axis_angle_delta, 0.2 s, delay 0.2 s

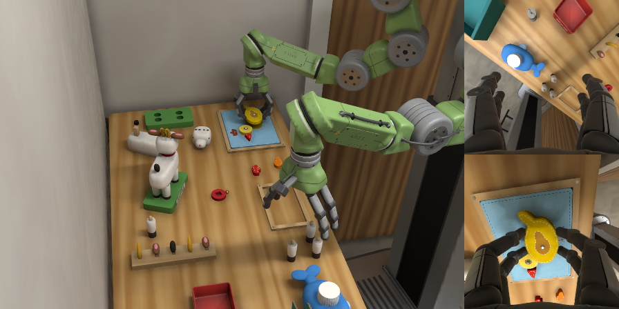R 364 -437 44, 0 0 -100, -97 25 0, 45, tips 18 -32 146, 18 30 146, -18 34 146, -18 -32 146. L 513 241 251, -1 0 -100, 53 -85 -1, 126, tips 18 74 147, 18 -74 147, -18 -74 147, -18 74 147. Base. Camera 938 1045 1115, -25 -75 -62, -95 32 0

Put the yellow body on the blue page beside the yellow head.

right position: -0.1 0.3 -1.0; gripper: 3.1; thumb: 0.0 1.3 -0.3; index: 0.0 -1.5 -0.4; middle: 0.0 -2.1 -0.5; ring: 0.0 1.8 -0.4
left position: 0.0 0.0 0.0
base: 0.0 0.0 0.0
